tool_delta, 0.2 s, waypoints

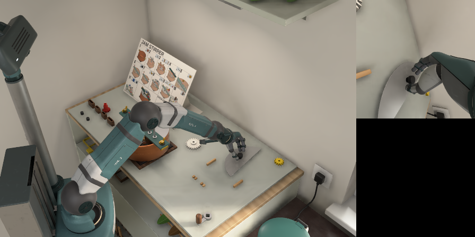R 215 1225 1232, 35 92 -18, 48 -1 88, 39, tips 15 20 125, 24 74 125, 7 74 125. Base. Camera 1270, -2 64 77, 100 4 0

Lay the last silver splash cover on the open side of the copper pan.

R479508487499508515499t500500500i500499500 B500500500
